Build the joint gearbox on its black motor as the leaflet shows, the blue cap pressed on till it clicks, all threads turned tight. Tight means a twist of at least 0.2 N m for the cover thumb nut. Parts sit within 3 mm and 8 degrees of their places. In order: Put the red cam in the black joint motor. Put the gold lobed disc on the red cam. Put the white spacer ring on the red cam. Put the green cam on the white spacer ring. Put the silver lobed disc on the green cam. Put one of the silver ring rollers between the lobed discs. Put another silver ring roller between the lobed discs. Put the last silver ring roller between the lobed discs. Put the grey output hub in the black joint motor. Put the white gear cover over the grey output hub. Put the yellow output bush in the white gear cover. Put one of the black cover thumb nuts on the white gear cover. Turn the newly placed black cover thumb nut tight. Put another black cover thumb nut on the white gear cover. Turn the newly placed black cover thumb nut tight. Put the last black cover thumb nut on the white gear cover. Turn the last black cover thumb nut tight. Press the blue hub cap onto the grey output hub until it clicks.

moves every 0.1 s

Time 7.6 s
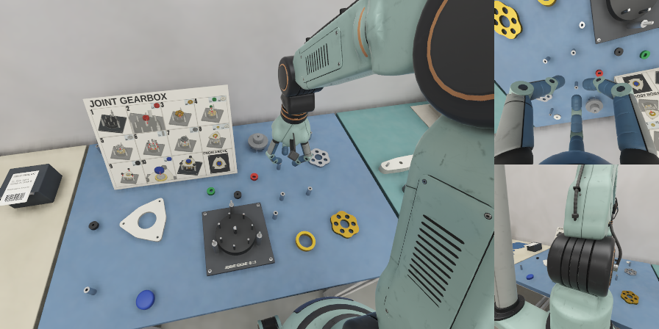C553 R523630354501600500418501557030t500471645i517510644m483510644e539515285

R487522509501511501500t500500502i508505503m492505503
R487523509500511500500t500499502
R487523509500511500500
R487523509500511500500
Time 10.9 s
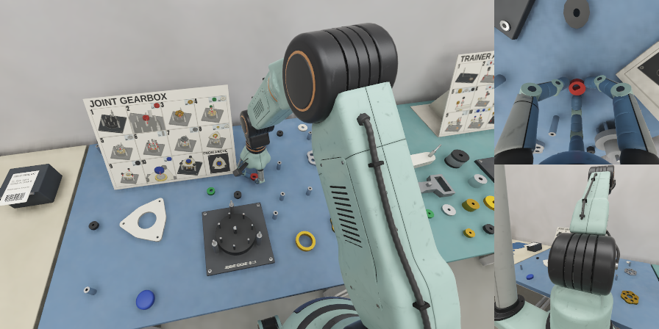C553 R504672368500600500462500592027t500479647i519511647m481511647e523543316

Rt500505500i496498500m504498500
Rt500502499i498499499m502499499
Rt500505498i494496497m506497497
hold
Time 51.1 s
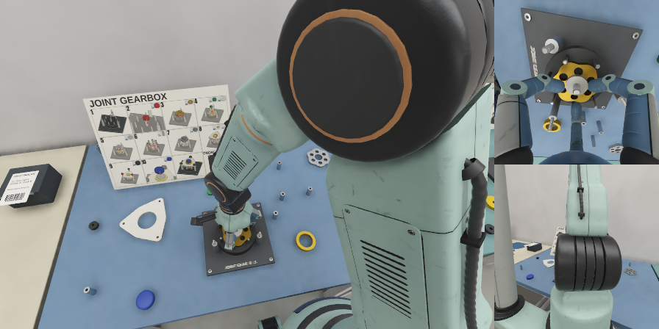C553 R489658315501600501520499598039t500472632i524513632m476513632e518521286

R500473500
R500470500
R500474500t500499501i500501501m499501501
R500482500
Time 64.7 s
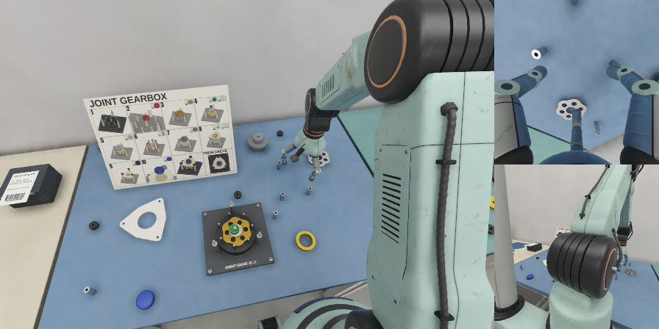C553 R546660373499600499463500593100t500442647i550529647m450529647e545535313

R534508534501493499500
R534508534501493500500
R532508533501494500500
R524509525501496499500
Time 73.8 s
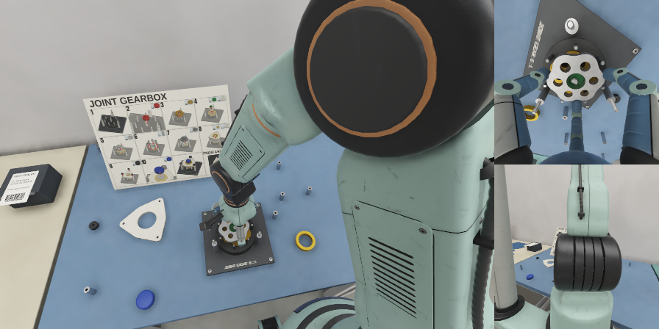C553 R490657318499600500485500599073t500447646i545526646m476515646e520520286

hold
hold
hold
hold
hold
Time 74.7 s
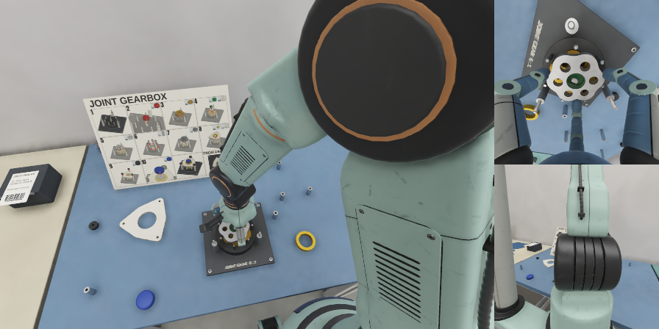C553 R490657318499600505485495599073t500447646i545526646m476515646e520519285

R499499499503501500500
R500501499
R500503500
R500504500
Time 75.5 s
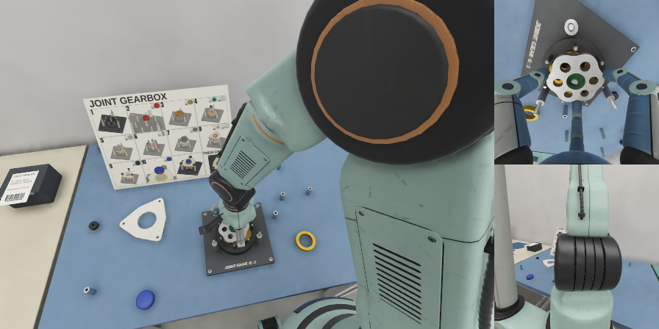C553 R490657318499600506486494599073t500447646i545526646m476515646e520519284

hold
hold
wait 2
R500499501
R501499501500500502500
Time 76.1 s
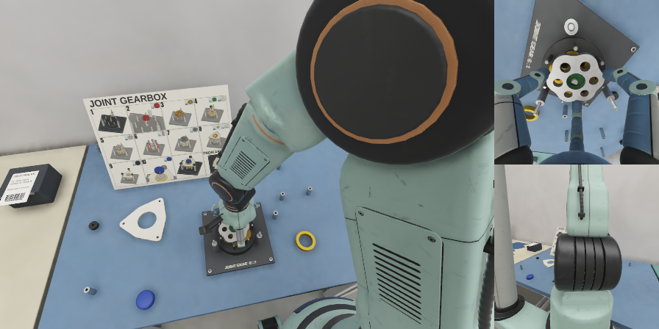C553 R490657318499600506486494599073t500447646i545526646m476515646e520519284

hold
R501501500500499501500
R500503500
R500504500
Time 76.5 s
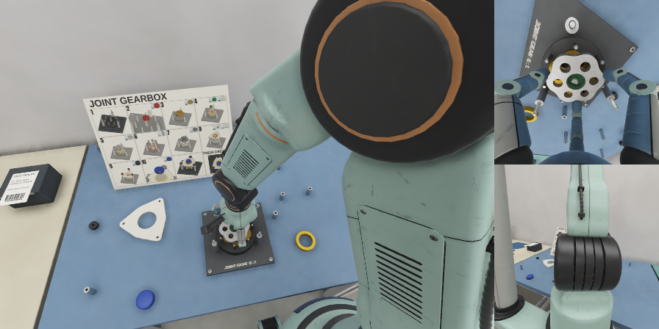C553 R491657318497600506485493599073t500447646i545526646m476515646e521519284

R500505500
R500500500
hold
hold
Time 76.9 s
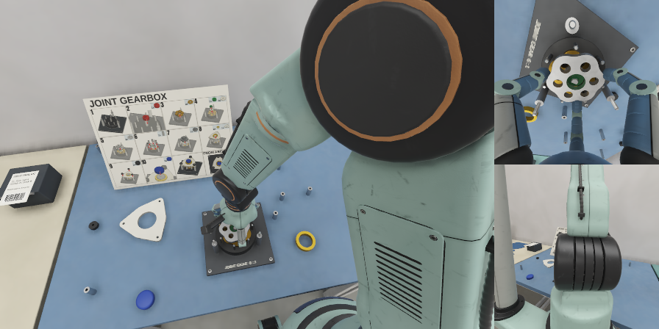C553 R491657318497600506485494599073t500447646i545526646m476515646e521519285

hold
hold
hold
hold
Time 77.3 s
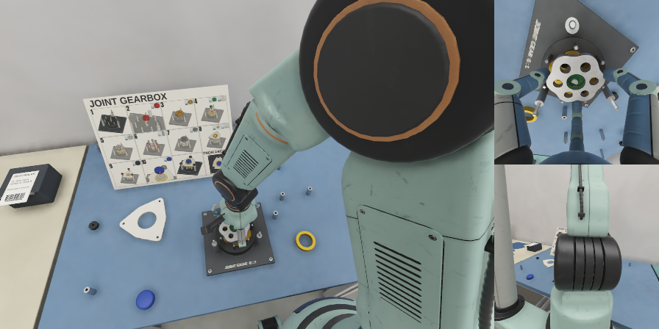C553 R491657318497600506485494599073t500447646i545526646m476515646e521519285

R499499500501501499500
R499498500502501499500
R499499500502500499500
R500502499
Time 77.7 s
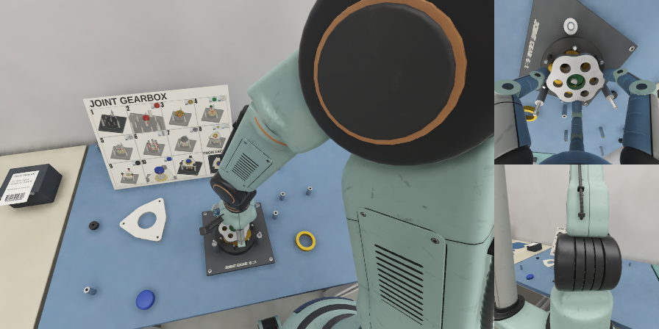C553 R490657318499600508485492599073t500447646i545526646m476515646e520518284

R500504499
R500505500
R500506500
R500499500
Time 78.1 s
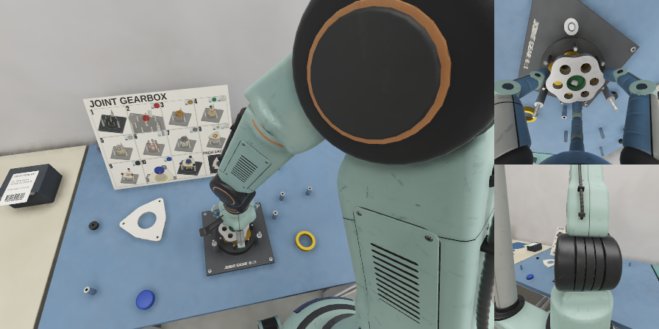C553 R490658318499600508485492599073t500447646i545526646m476515646e519519285

hold
hold
Rt499511500i484492498m514493495
hold
hold
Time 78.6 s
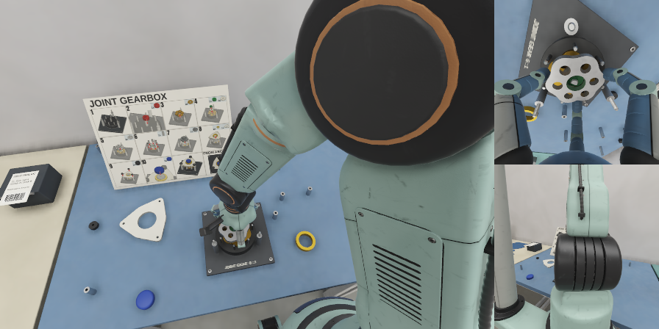C553 R490658318499600508485492599073t500448647i545526646m476515646e520519284

R501499500502501500500
R501499499505501500500
R500498498506501500500
R500498499506501500500
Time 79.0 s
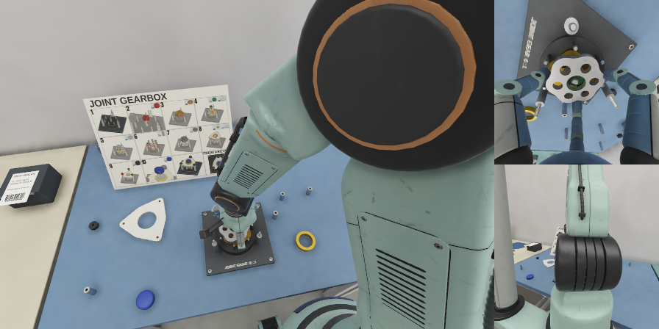C553 R491657318499599514486486598073t500448647i544526646m476515646e520518282

R500499499504501500500
R500502499
R500504500
R500505500
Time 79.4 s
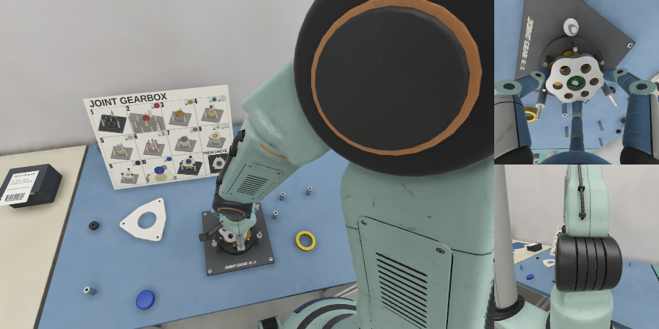C553 R490658318499598518487482598073t500448647i544526646m476515646e519518282

R500505500
R500505500
R500504500t499510499m515492494
R500499501
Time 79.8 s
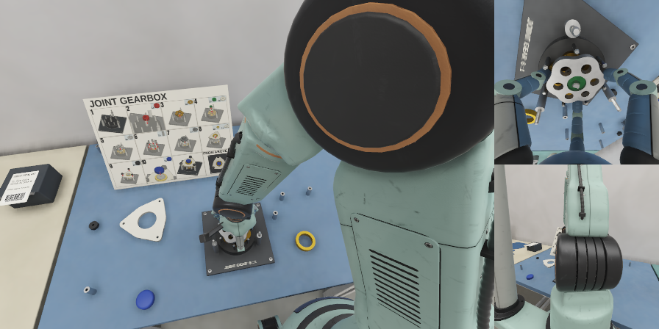C553 R490659317499599517487483598072t500449646i545527646m476516647e518519283

Rt499508500m513492495
R500499501t499509500i484491498m514491494
hold
Rt499509500m515491494
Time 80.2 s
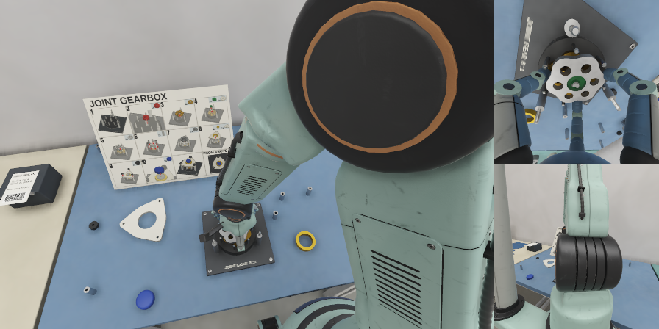C553 R490659318499598517487483598073t500448647i545527646m475516647e518519283

hold
R500499500
R500498500502499500500
hold
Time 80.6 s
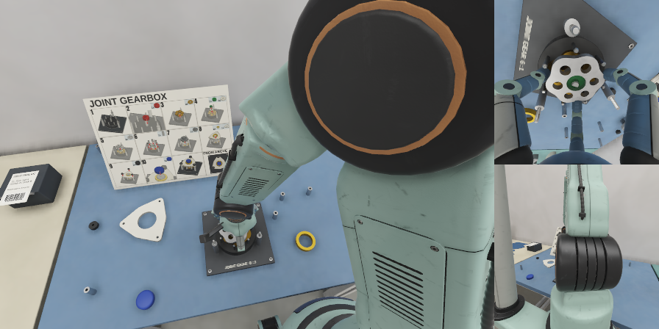C553 R490658318499598519486481597073t500447647i544526646m476515647e519518282

R500501500
R500503500
R500504500
R500504500
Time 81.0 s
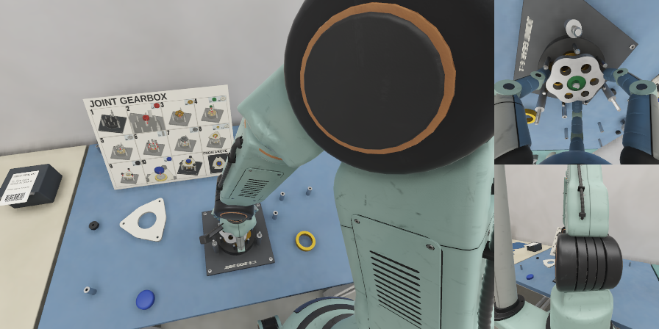C553 R490659317499598518486482597072t500448646i545527646m476515647e518519283

R500499500t499509500i484492498m514493495
Rt499509500m513493495
Rt499509499m514492494
Rt499509499m515491493
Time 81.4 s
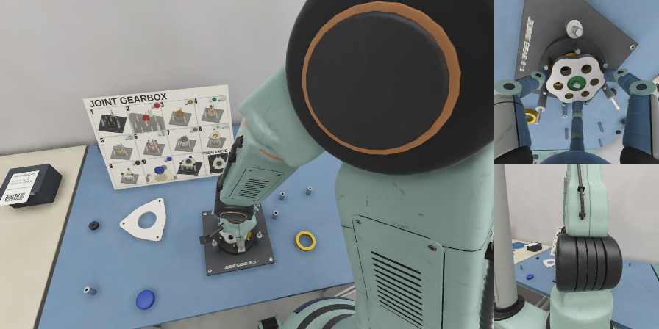C553 R491659317499598519487482597073t500449646i544527646m475516647e518519283

hold
Rt499509500m514492494
R500500501t499507500i489494499m510495497
R500500501500500500500t500502500i497498500m503499499
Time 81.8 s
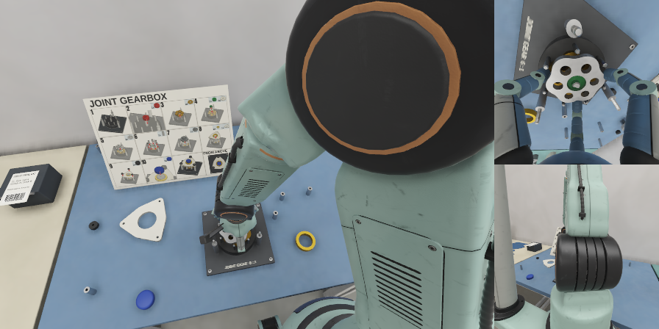C553 R491659317499598519486481597073t500448646i545527646m475516647e518519283

Rt500499500i501501500m499501500
Rt500497500i503502500m497502500
Rt500494500i504503500m495503500
Rt500489500i509504500m479511499
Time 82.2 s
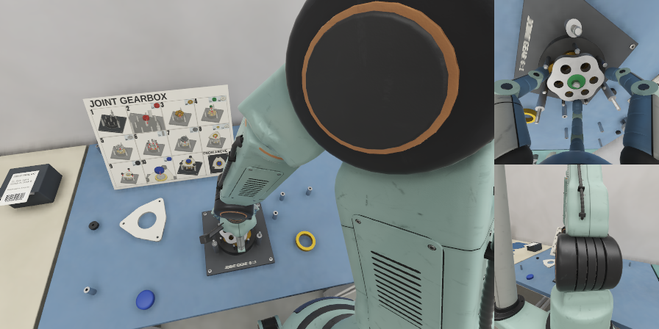C553 R491659317499598518486482597082t500444646i548529647m471518647e518519283

Rt500490500i504501500m478511499
Rt500496500i499498500m483508499
Rt500504500
Rt500507500m498501500
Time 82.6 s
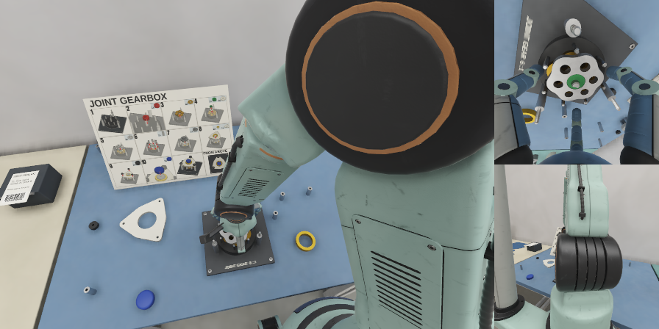C553 R491659318499598519487481597100t500439646i549529647m452528646e518519283

Rt500506500
hold
hold
R500486500
R501472502t500505500i495497500m506497500
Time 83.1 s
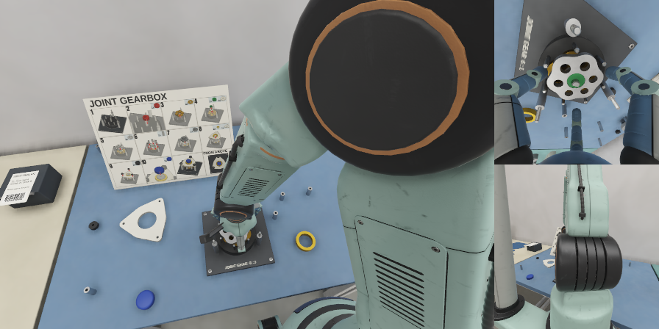C553 R491657317499598519486481597097t500444646i549528647m452528646e520517281

R507466511t500510500i490494500m511494500
R515471522499499500500t500510500i490494500m511494500
R522485534498498499500t500509500i490494500m510494500
R528498542497498499500t500511500i490494500m510494500
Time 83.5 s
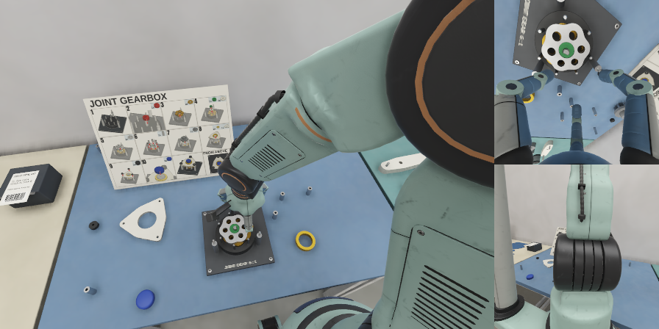C553 R497645327499598517485483597074t500454646i539523647m463522646e529513277

R530505545497498499500t500511500i490494500m510494500
R532507546498498499500t500512500i490494500m510494500
R532507546498498499500t500512500i489494500m510494500
R532507546498498499500t500512500i489494500m510494500
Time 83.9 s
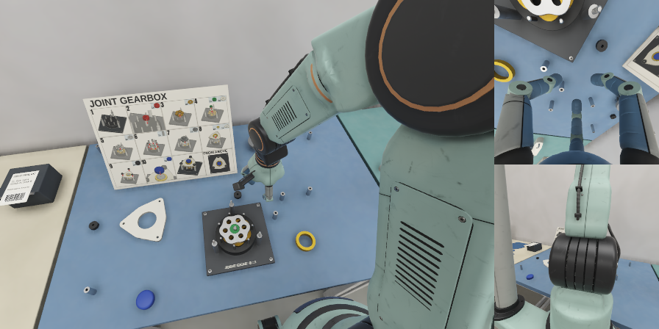C553 R510647346499599513482487598046t500468646i527516647m474515646e532518288

R532507546498497499500t500501500i498499500m502499500
R531507545498497499500t500505498i493496497m507496497
R531506545498498499500t500501499i498499499m501499499
R532506546498498499500t500507499i492495498m507496498
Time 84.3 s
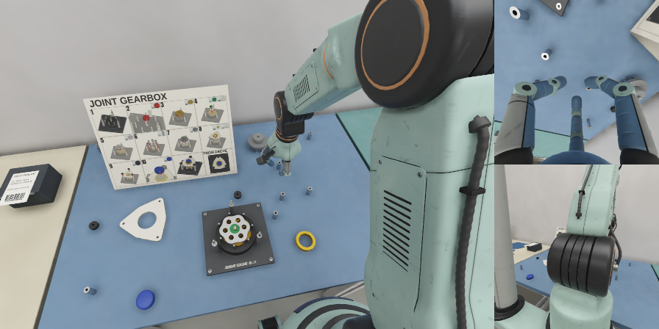C553 R524650366499600508479492597031t500475645i520512645m481511645e536525302

R531507545499498499500t500509498i489493496m510494496
R531507545499498499500t500511496i487492494m513493494
R531507545498498500500t500498501i502501501m498501502
R531506546498498500500t500495503i508505504m492504505
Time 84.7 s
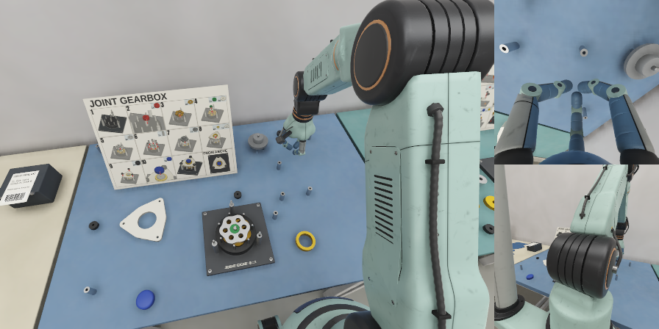C553 R538653385499600504475495597010t500484643i510505642m490506641e542536315

R530506545498498499500m491505505
R530507545498498499500
R531507545499498500500i502501501
R529507543499498500500
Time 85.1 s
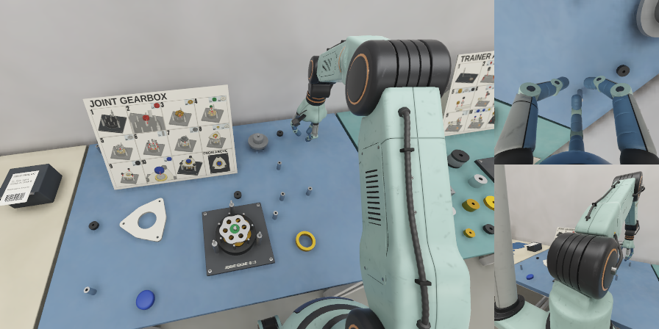C553 R552655404499600501472499596027t500478647i519511646m482511646e549553327

R523508534
R514509521500499499500
R507505510
hold
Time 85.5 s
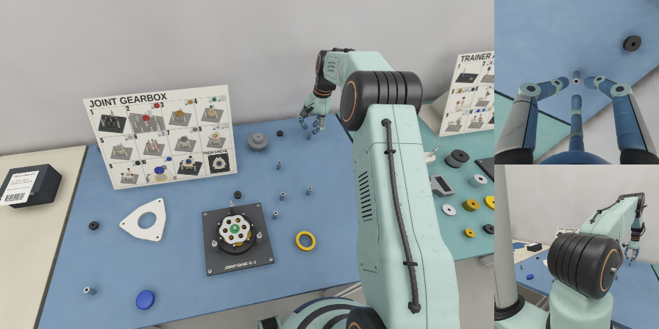C553 R559659415500600499471501596028t500478647i519511646m481511646e552567334

hold
hold
R500508500
R500515500
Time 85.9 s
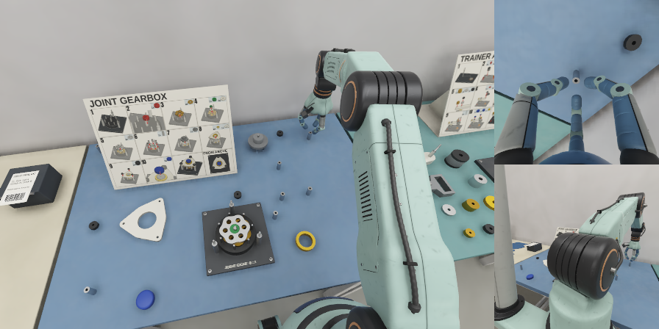C553 R559660415500600500471500596028t500478647i519511646m481511646e552567334

R500517500
R499514500
R500508500
R500503500
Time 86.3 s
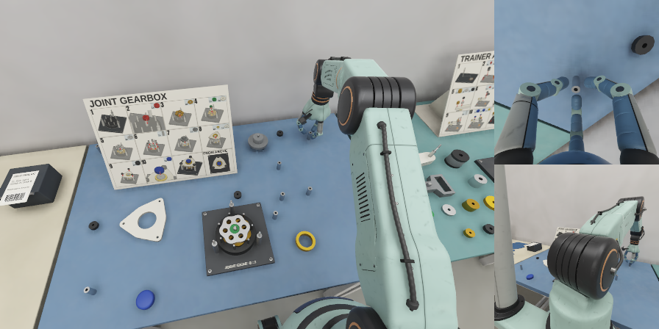C553 R559666415500600499471501596028t500478647i519511646m481511646e552570335

hold
Rt500505500i496498500m504498500
hold
Rt500505500i496498500m504498500
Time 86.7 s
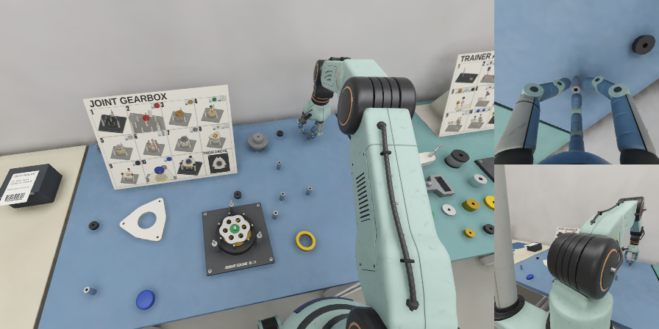C553 R559666415500600500471500596021t500482647i516509647m484509647e552570335

Rt500505500i496497500m504498500
Rt500505500i496497500m504498500
Rt500505500i496497500m504498500
Rt500505500i495498500m504497500
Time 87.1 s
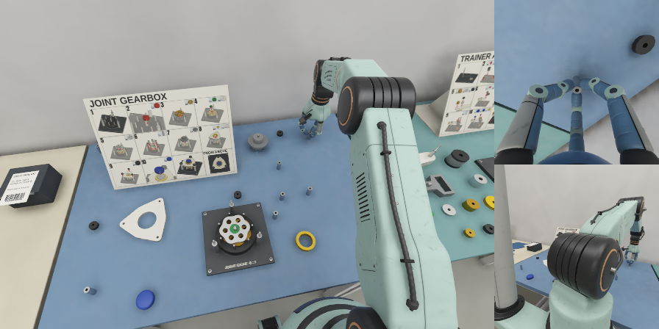C553 R559666415500600500471500596012t500487647i513507647m488507647e552570335

Rt500501499i499500499m501499499
Rt500504498i495497497m505497497
Rt500507496i491494494m509495494
Rt500509496i489493494m511494494
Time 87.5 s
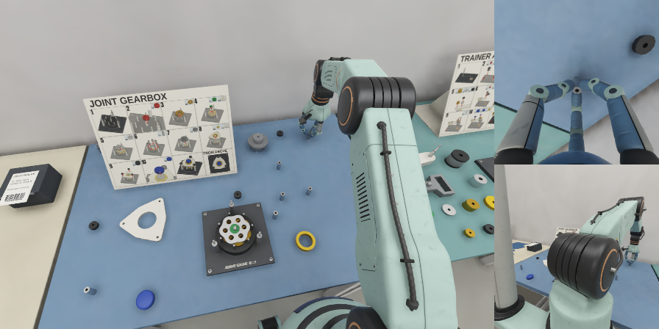C553 R559666415500600500471500596010t500488646i511506646m489506646e552570335

hold
hold
R501492497
R501485492
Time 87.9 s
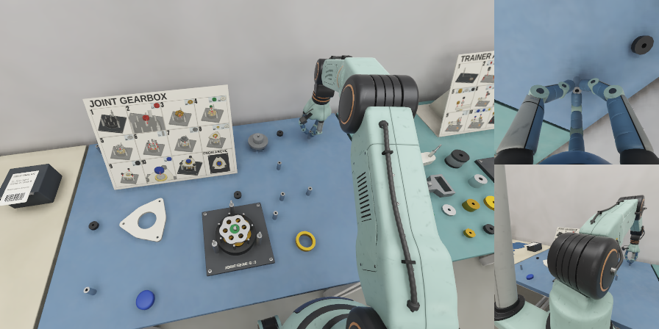C553 R559663414500600500471500596009t500488646i511506646m489506646e552569334

R504486476
R507492460
R509493452
R508494450
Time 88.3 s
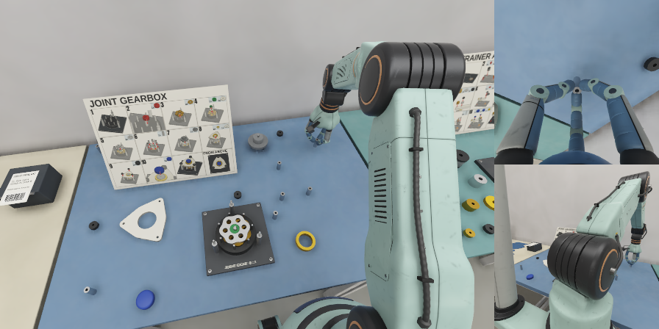C553 R562660397500600500471500596009t500488646i511506646m489506646e553552326

R508494450
R509494449
R509494450
R508495454
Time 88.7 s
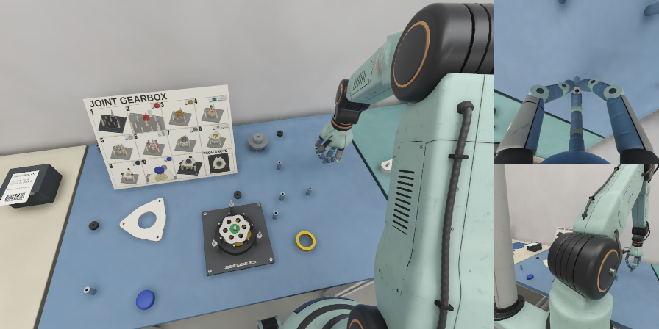C553 R566658375500600501471500596009t500488646i511506646m489506646e554536315

R507496463
R505497474
R502499486
R500500496
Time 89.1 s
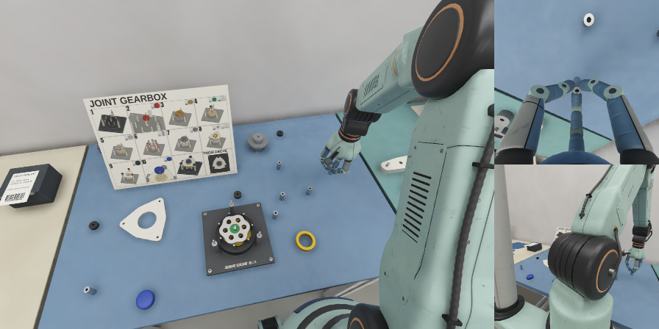C553 R567657365500600500471500596009t500488646i511506646m489506646e555530308

hold
hold
hold
B500502500
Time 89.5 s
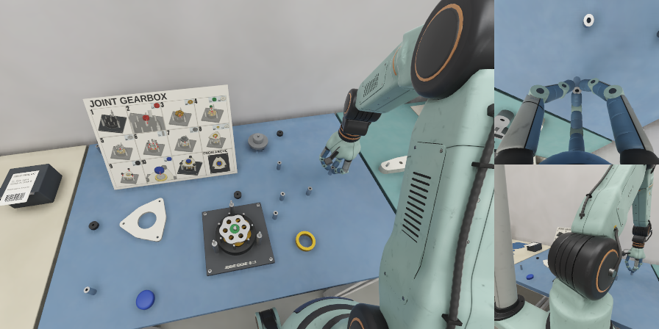C553 R567657365500600500471500596009t500488646i511506646m489506646e555530308

B500505500
B500508500
B500512500
B500515500
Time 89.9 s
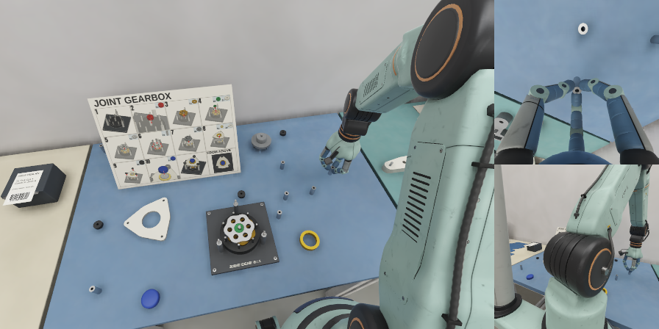C553 R567657365500600500471500596009t500488646i511506646m489506646e556530308

B500519500
B500522500
B500524500
B500527500
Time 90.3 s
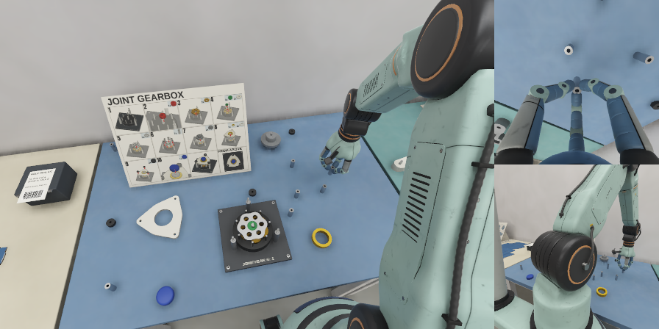C553 R567657365500600500471500596009t500488646i511506646m489506646e557530309

Rt500508496m510496495 B500529500
B500532500
B501534500
B501535501
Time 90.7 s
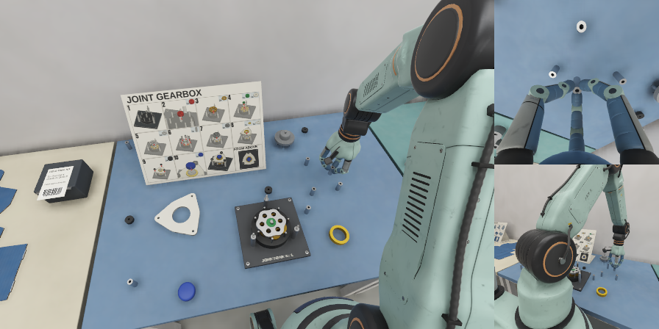C553 R567657365500600500471500596009t500488646i511506646m489507646e557530309

B500536501
B500538500
B500538500
B500539500
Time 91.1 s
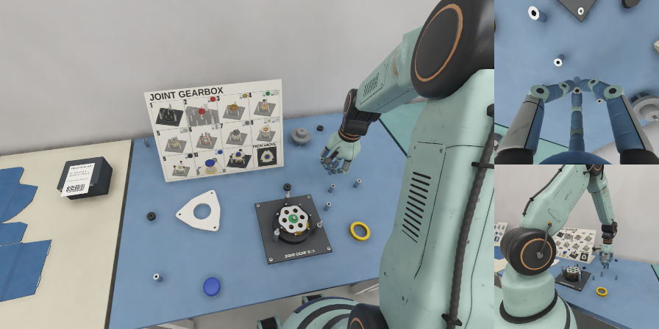C553 R567657365500600500471500596009t500488646i511506646m489507646e557530309

B500539500
B500539500
B500539500
B500537500
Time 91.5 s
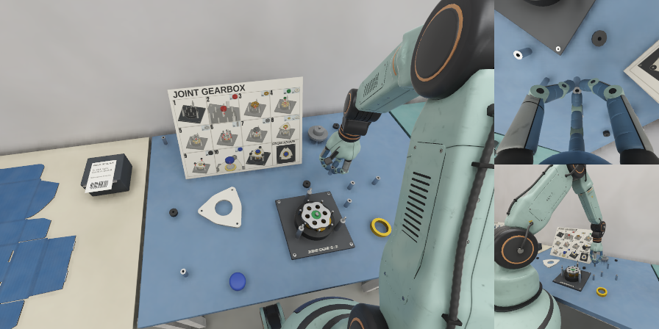C553 R567657365500600500471500596009t500488646i511506646m489507646e557530309

B501536500
B501535500
B500533500
B500531501
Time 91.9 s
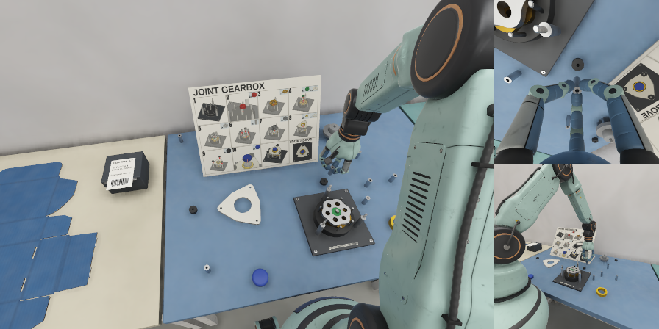C553 R567657365500600500471501596009t500488646i511506646m489507646e557530309

B500529501
B500527500
B500523500
B500520500
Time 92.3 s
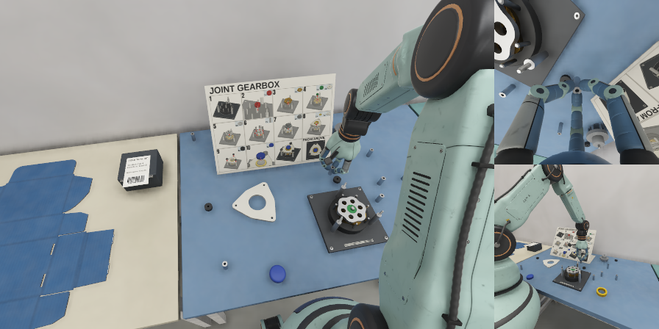C553 R567657365500600500471500596009t500488646i511506646m489507646e557530309

B500517500
B500515500
B500511500
B500508500
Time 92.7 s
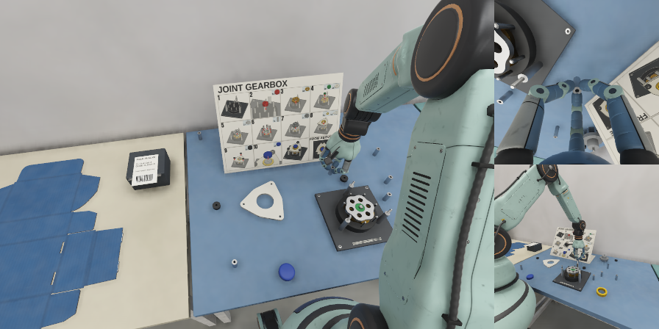C553 R567657365500600500471500596009t500488646i511506646m489507646e556530308

B500504500
R501500500
hold
hold
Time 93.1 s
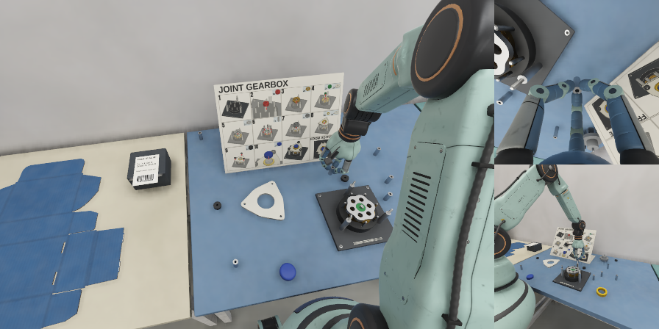C553 R567657365500600500471500596009t500488646i511506646m489507646e555530308

hold
hold
R501492491
R502484480
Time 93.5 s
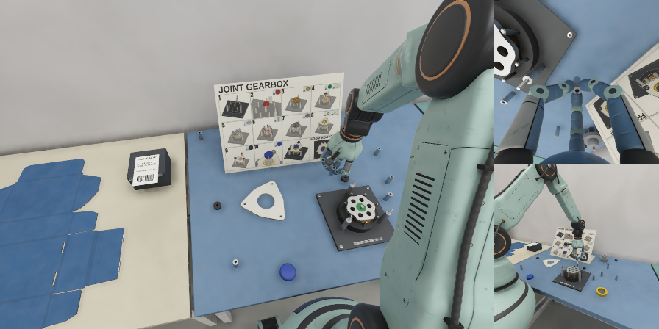C553 R567654363500600500471500596009t500488646i511506646m489507646e555529306

R504482465
R505485453m509494495
R506486448
R506486448
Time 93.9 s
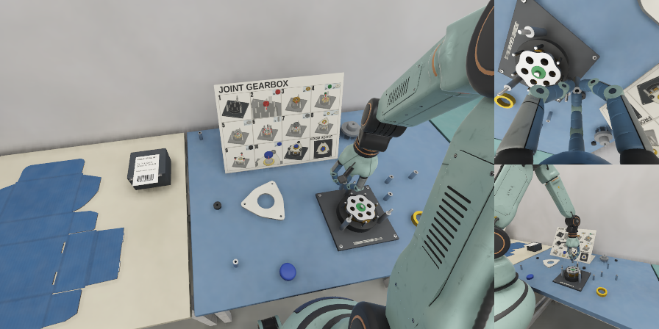C553 R570648343500600500471500596009t500488646i511506646m489506646e554519293

R506487448
R505489452
R503499466
R502510480
